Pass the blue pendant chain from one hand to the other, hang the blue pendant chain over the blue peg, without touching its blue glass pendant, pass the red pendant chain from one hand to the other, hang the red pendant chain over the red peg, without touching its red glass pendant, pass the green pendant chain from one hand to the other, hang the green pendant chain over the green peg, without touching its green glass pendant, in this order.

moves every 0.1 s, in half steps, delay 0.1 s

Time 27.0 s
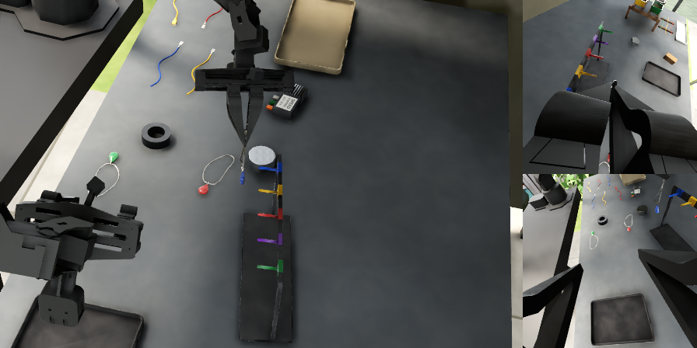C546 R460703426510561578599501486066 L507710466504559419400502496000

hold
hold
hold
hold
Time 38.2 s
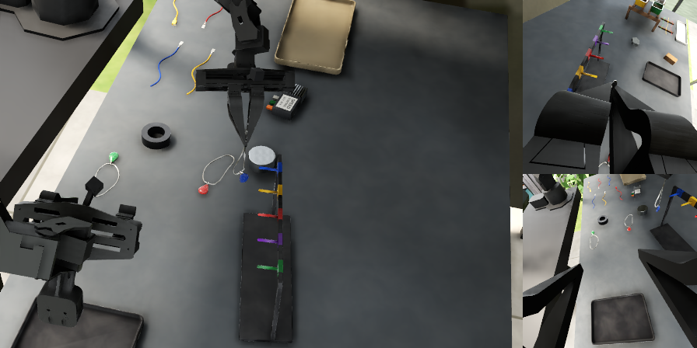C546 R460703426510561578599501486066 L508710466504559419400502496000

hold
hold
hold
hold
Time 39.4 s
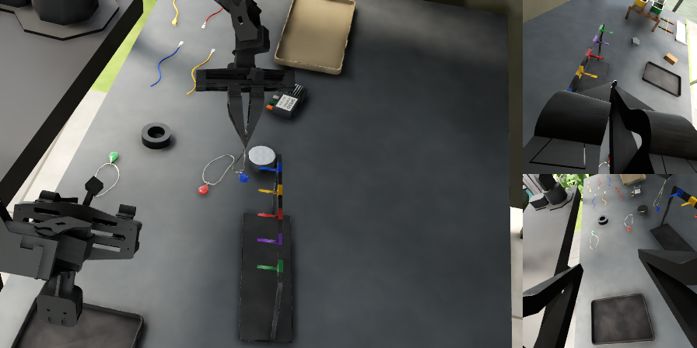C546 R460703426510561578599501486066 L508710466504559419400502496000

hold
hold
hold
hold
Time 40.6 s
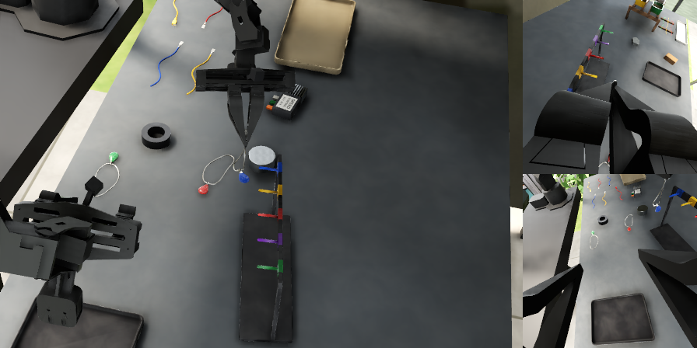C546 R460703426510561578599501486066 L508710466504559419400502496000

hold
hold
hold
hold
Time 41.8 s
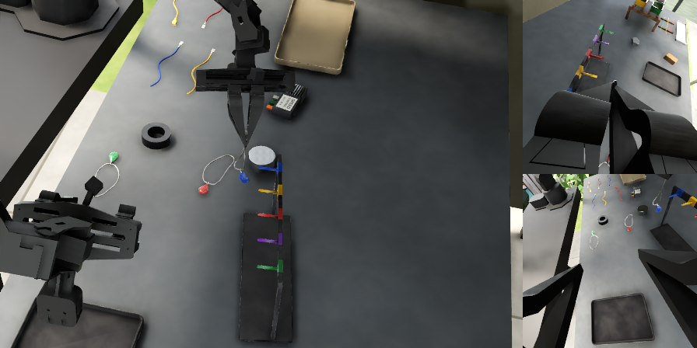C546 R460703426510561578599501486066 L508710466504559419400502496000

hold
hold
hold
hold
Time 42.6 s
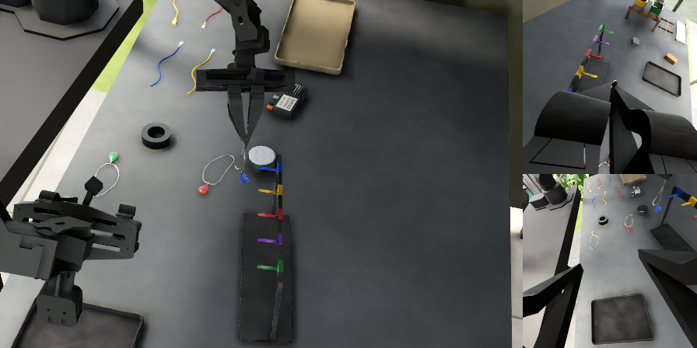C546 R460703426510561578599501486066 L508710466504559419400502496000

hold
hold
hold
hold
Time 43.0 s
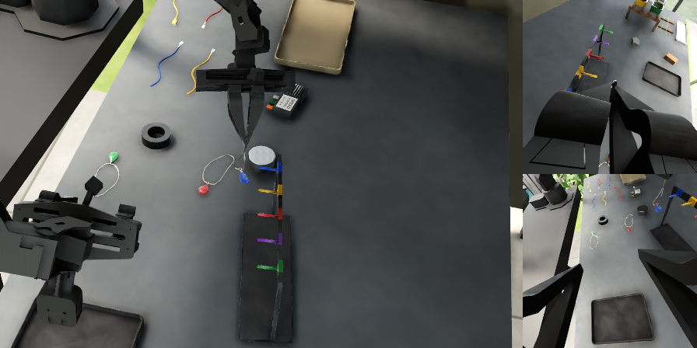C546 R460703426510561578599501486066 L508710466504559419400502496000

hold
L500470500496496497500
L498460501494492496500
L496450502493486494500
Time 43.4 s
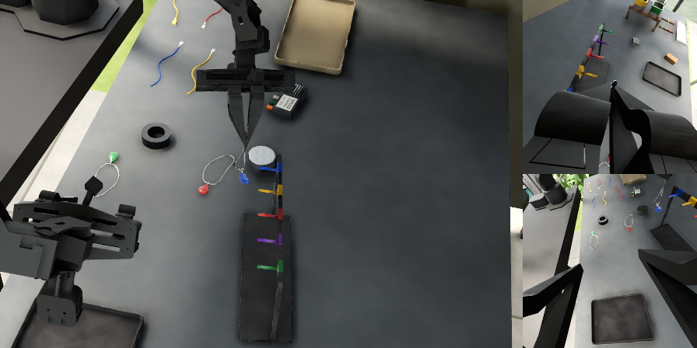C546 R460703426510561578599501486066 L508710466504559419400502496000

L492436502489480492500
L492420502487472491500
L496416500486466489500
L498422501486460489500
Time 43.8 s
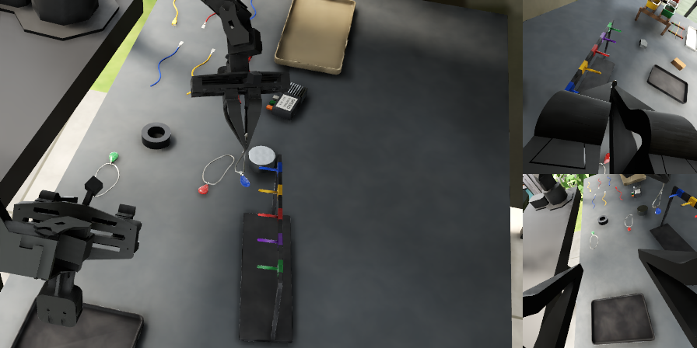C546 R460703426510561578599501486066 L508712466513559420401501484000

L498430501486460489500
L498432501486464489500
L496432500486470489500
L496432500488478488500
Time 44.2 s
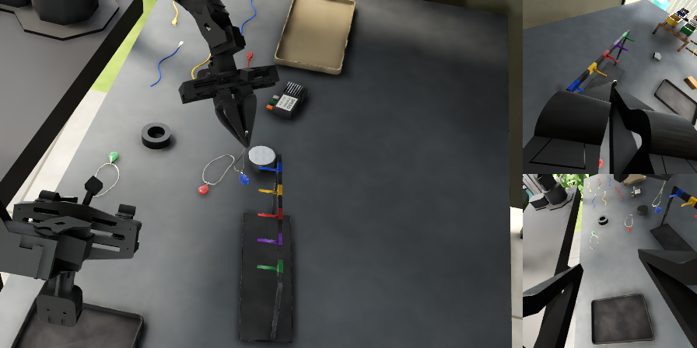C546 R460703426510561578599501486066 L508711466531557424407501463000

L496430502489486490500
L496430502490492489500
hold
hold
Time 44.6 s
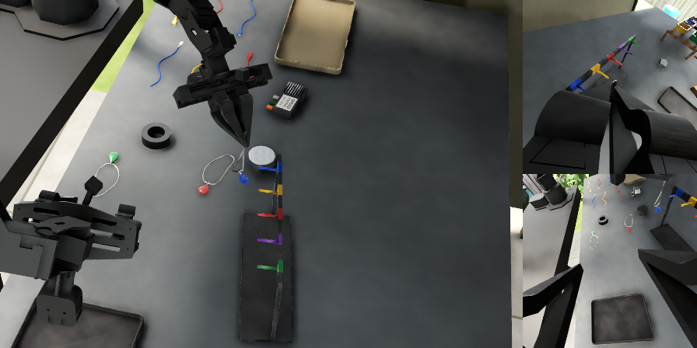C546 R460703426510561578599501486066 L508711466538556426410502456000

hold
hold
hold
hold
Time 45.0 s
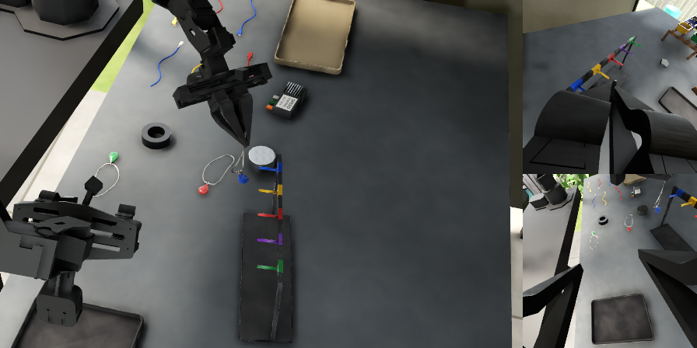C546 R460703426510561578599501486066 L508711466539556426411503455000

hold
hold
hold
hold
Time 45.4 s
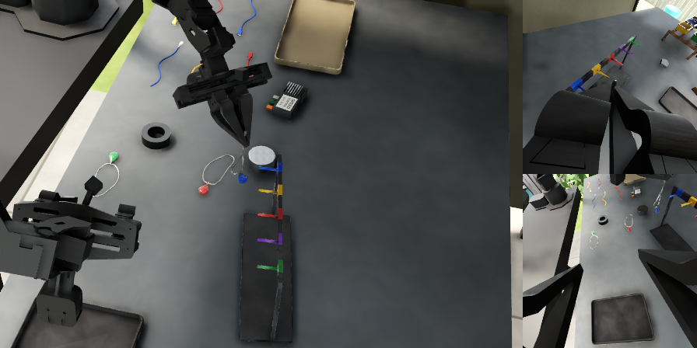C546 R460703426510561578599501486066 L508711466539556426411503455000

hold
hold
hold
hold
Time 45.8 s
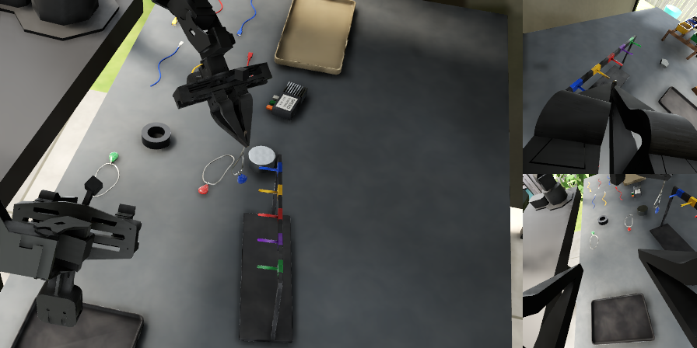C546 R460703426510561578599501486066 L508711466539556426411503455000

hold
hold
hold
hold
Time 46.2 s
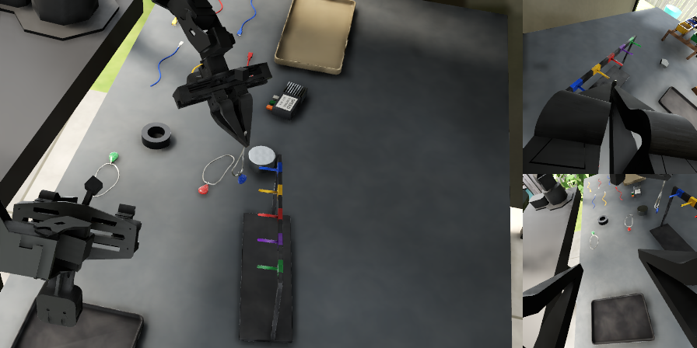C546 R460703426510561578599501486066 L508711466539556426411503455000

hold
hold
hold
hold
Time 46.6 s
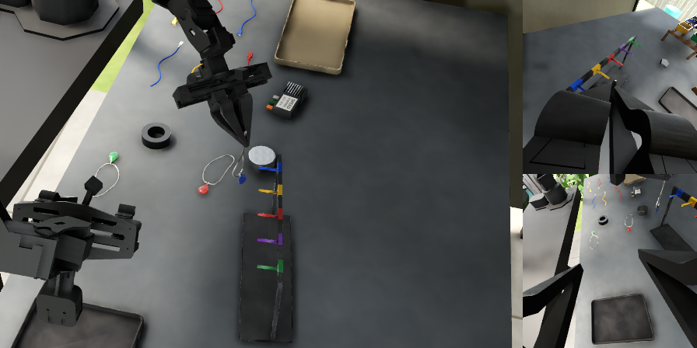C546 R460703426510561578599501486066 L508711466539556426411503455000

hold
hold
hold
hold
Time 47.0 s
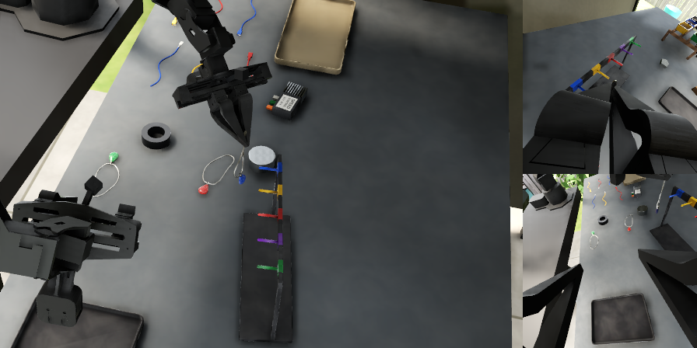C546 R460703426510561578599501486066 L508711466539556426411503455000

hold
hold
hold
hold
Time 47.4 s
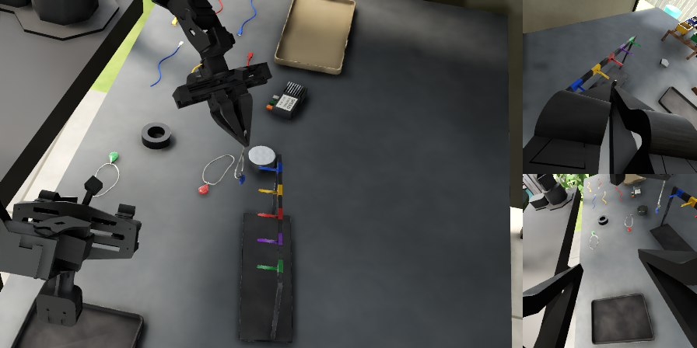C546 R460703426510561578599501486066 L508710466539556426411503455000

hold
hold
hold
hold
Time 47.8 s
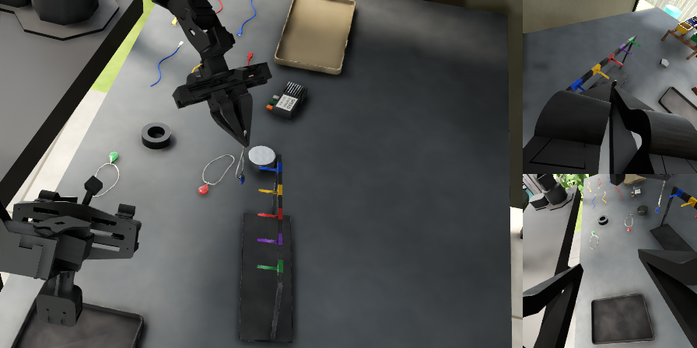C546 R460703426510561578599501486066 L508710466539556426411503455000

hold
hold
hold
hold
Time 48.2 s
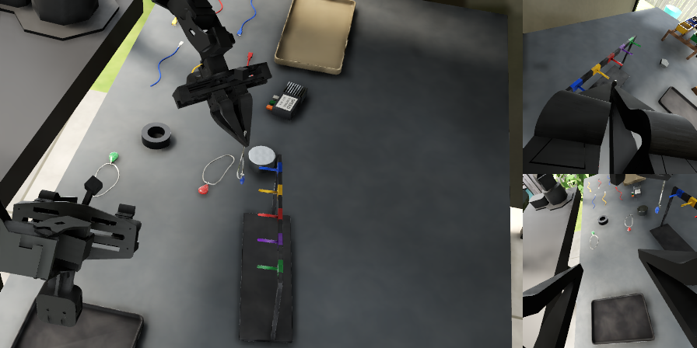C546 R460703426510561578599501486066 L508710466539556426411503455000

hold
hold
hold
hold
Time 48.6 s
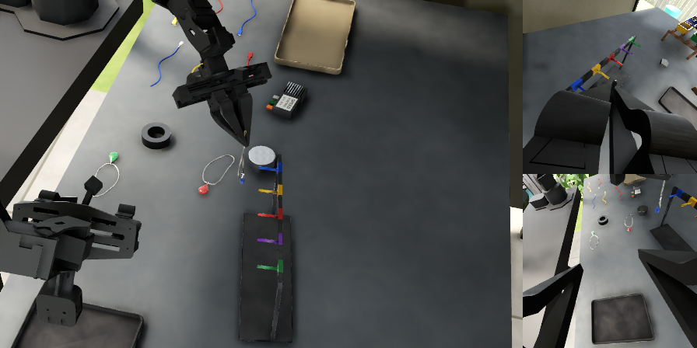C546 R460703426510561578599501486066 L508710466539556426411503455000

hold
hold
hold
hold
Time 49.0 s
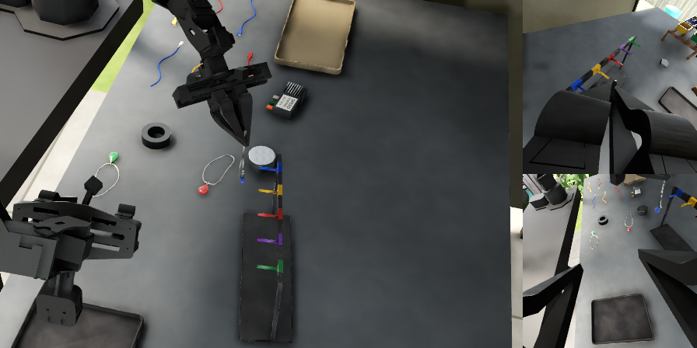C546 R460703426510561578599501486066 L508710466539556426411503455000

hold
hold
hold
hold
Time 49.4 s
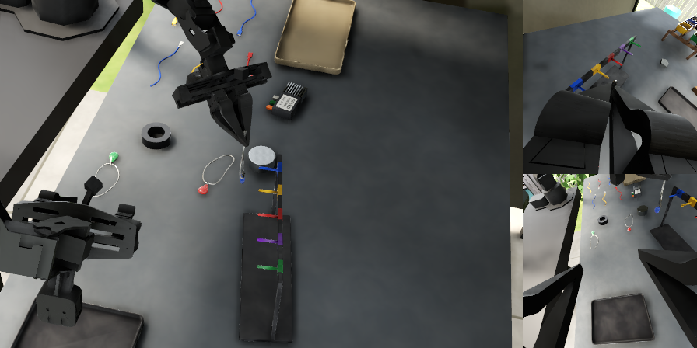C546 R460703426510561578599501486066 L508710466539556426411503455000

hold
hold
hold
hold
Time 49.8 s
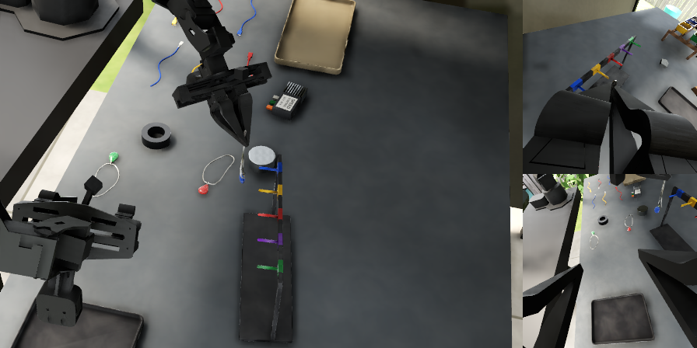C546 R460703426510561578599501486066 L508710466539556426411503455000

hold
hold
hold
hold
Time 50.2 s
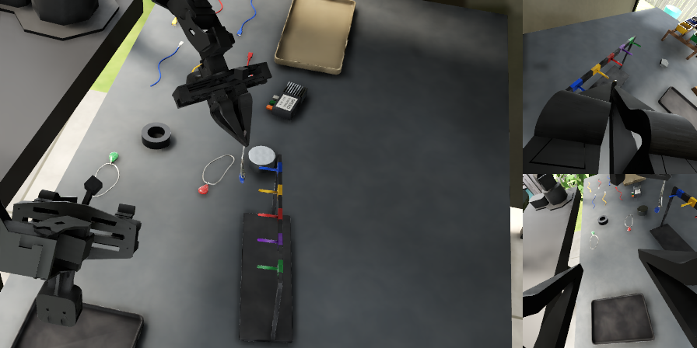C546 R460703426510561578599501486066 L508710466539556426411503455000

hold
hold
hold
hold
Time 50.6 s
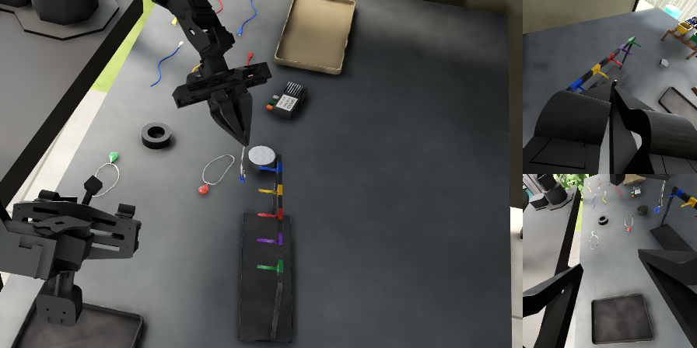C546 R460703426510561578599501486066 L508710466539556426411503455000

hold
L502446499491500495500
L507456497
L514466496494500496500
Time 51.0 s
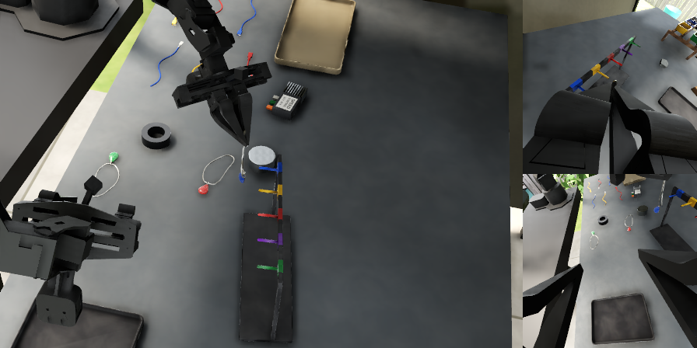C546 R460703426510561578599501486066 L508710466538555426411503455000

L520474495496498497500
L524480495
L525486497
L527484501
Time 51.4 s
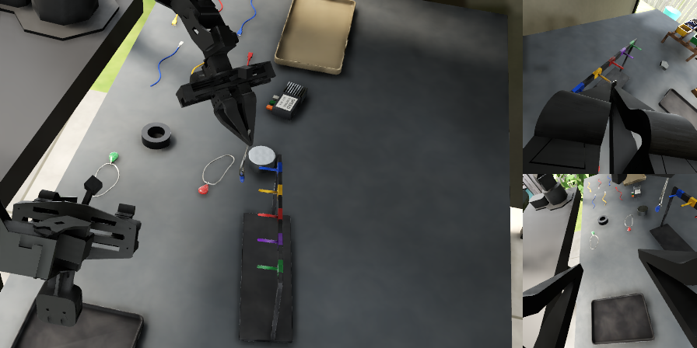C546 R460703426510561578599501486066 L510710465539555426411503455000

L529480501
L530478503
L532480502
L529484501
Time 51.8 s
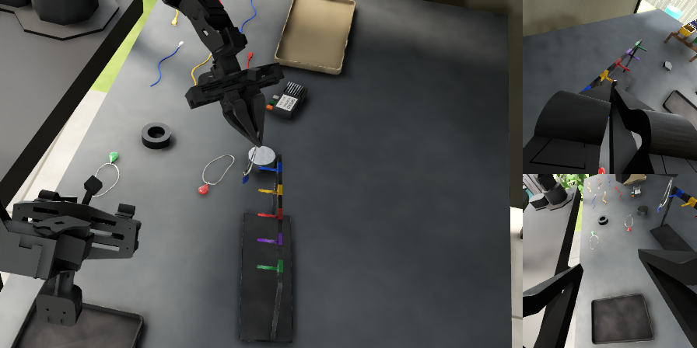C546 R460703426510561578599501486066 L513710466539556426411503455000

L529490500
L525498497
L522506494
L516516492
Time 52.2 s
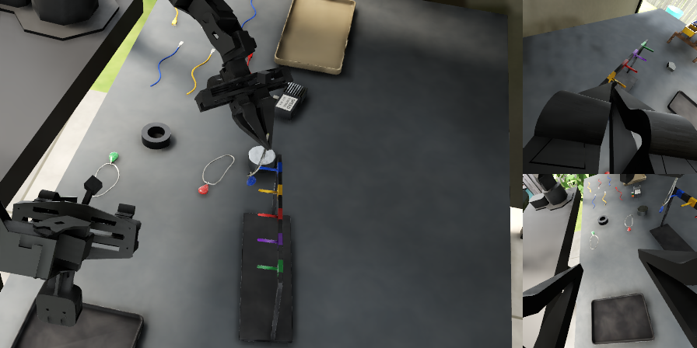C546 R460703426510561578599501486066 L517713466539556427411503455000

L512520492
L506522495496500497500
L501520497497500499500
L498516501
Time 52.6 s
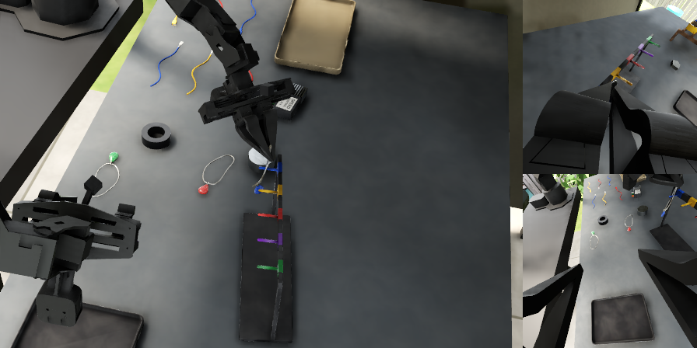C546 R460703426510561578599501486066 L518718465539555426410503456000

L500508500
hold
hold
hold
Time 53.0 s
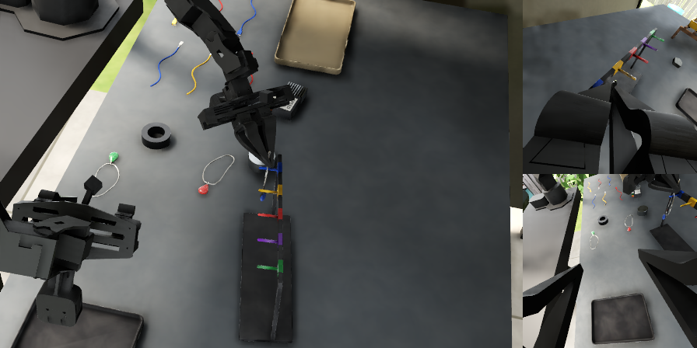C546 R460703426510561578599501486066 L518720465538556426410502456000

hold
hold
hold
hold
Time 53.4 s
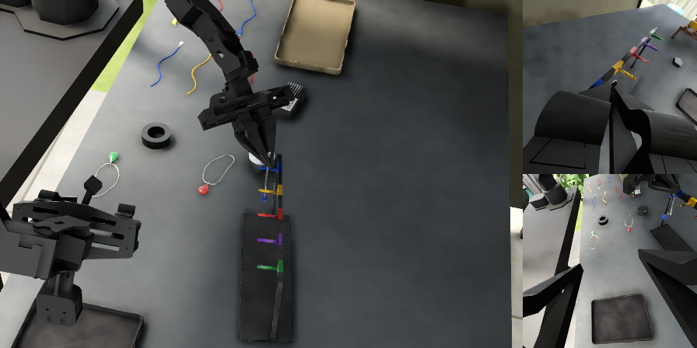C546 R460703426510561578599501486066 L518721465538556426410502456000

hold
hold
L502488499499500498500
hold
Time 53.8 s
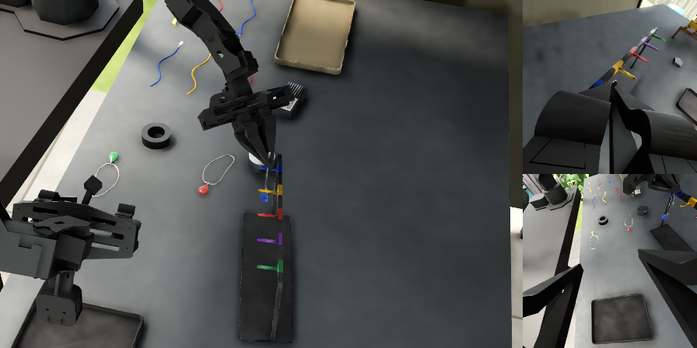C546 R460703426510561578599501486066 L518721465538556426410502456000

R504472505503500492497 L501486497
R517480512504502494496 L502480495
R538490524506504493500 L502474495496500497500
R564504541508506494497 L503468492
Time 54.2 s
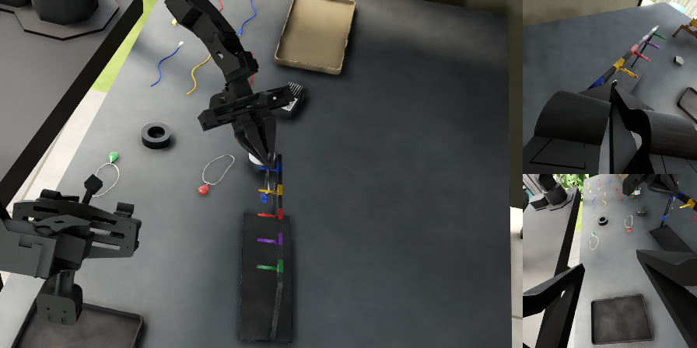C546 R460702426511561579599500486062 L518721466538556427411503455000

R586520554509508496500 L504464489494500496510
R600524566512510497497
R604524570512510497500 L502468490494500496510
R595518565511510495497
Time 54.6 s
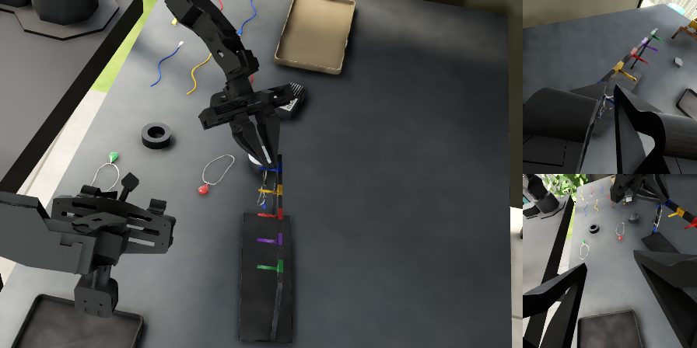C546 R472706433515558580598500482056 L518720465538556426411503455013

R577510554510508493500
R556500540508506494497
R536492525 L501472493
R520486515505502496497 L501468493
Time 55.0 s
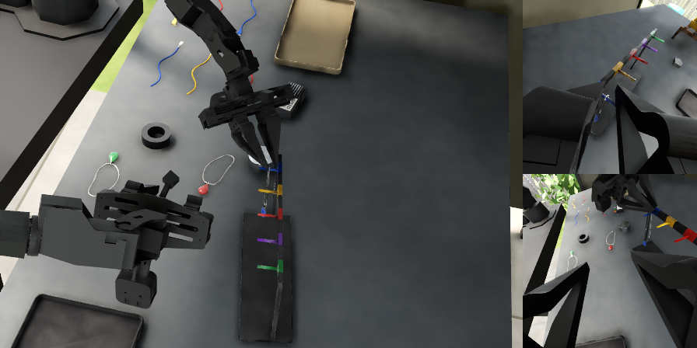C546 R484711441518554582598500478050 L518720465538556426411503455013

L501456493494500496504
R507480506503500496497 L499434494491500495500
R507480506 L490416498490500494517
L475398503489500492500
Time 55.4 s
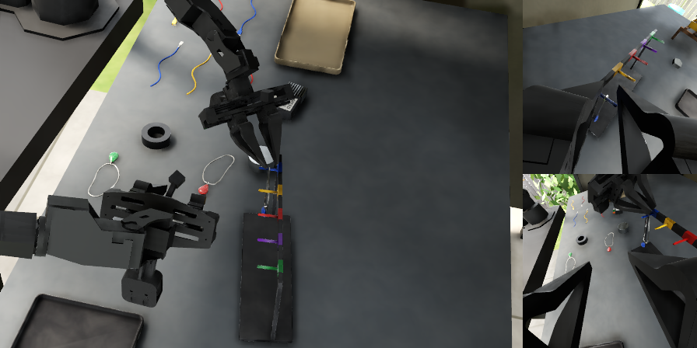C546 R485711442519554582597500478044 L518720465538556426411502455031

L451388512489500490510
L421392524489500492500
L405412538492500493497
L404434554496502495500
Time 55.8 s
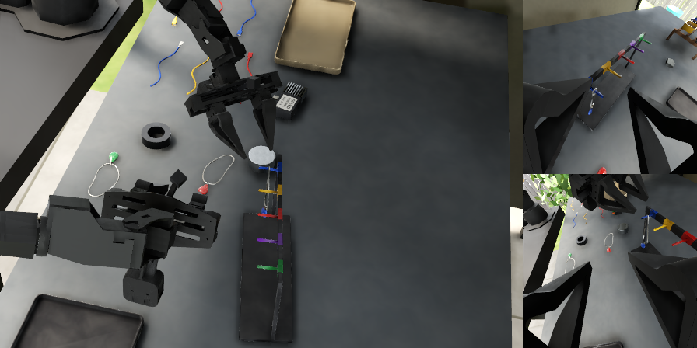C546 R485711442519554582597500478044 L511715467539556426411502455043

L419456572499502498496
L444480591504500500500
L467500608508500503500
L487516621510498506500
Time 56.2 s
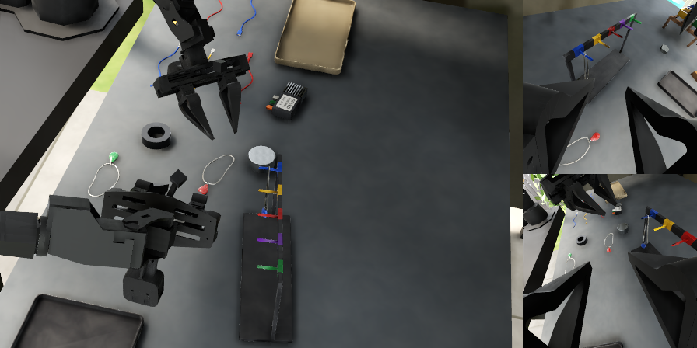C546 R485711442519554582597500478044 L498716478536560429410502456037

L500524626511498508495
L502528625511496508500
L504534620511498508500
L504538611510498506500
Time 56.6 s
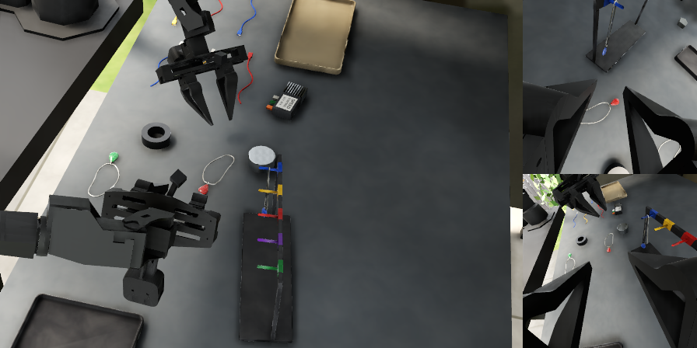C546 R485711442519554582597500478044 L498727497532569435410502457032

L505548599510498506500
L504556591508496507500
L502560579507496506497
L498560565505498506500
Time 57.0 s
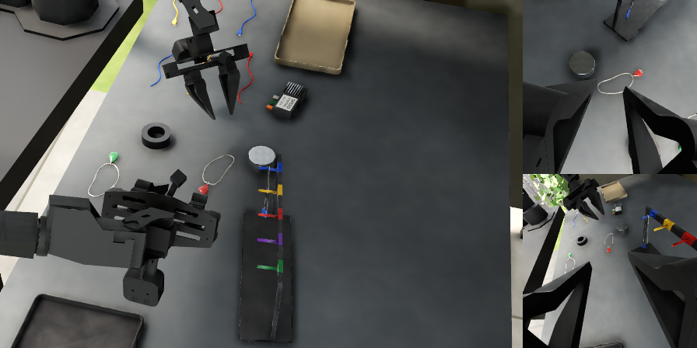C546 R485711442519554582597500478044 L498738513529575441410501457031

L497554550505498506500
L498540532
L500522518
hold
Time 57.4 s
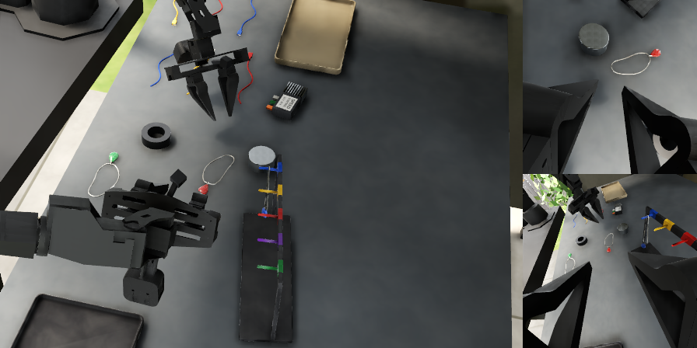C546 R485711442519554582597500478044 L498746520527577443410500457029

hold
hold
hold
L507500492500500500496
L515504480499500498486
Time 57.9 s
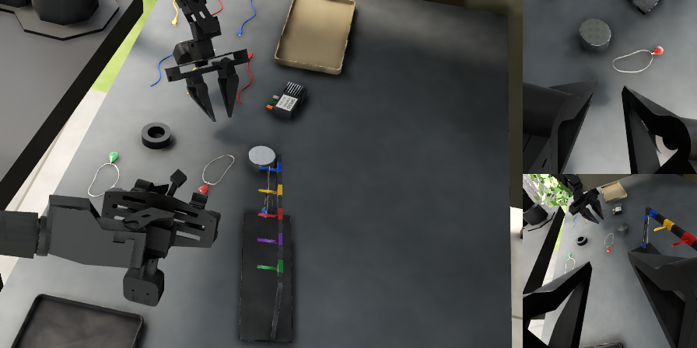C546 R485711442519554582597500478044 L498747521527578443410499456029

L527508458
L534512437496500495500
L537520429
L536526432
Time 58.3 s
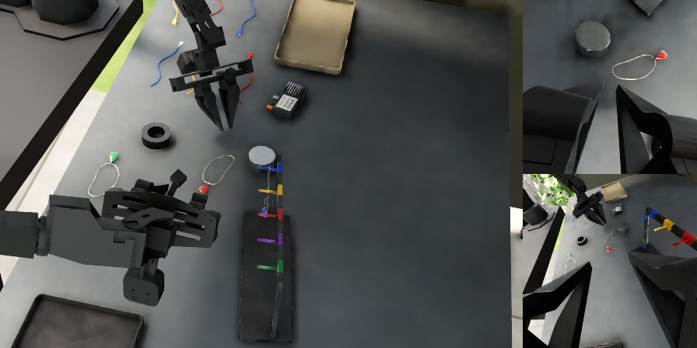C546 R485711442519554582597500478044 L500750516527578443410499456015

L531524443
L522520458
L514518473
L507516488498500496500
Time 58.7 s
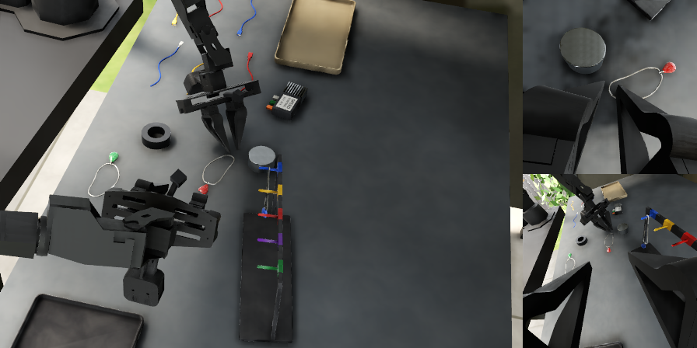C546 R485711442519554582597500478044 L504755508527578443410499456015

L506512493
L504506494499500498500
L502502495
hold
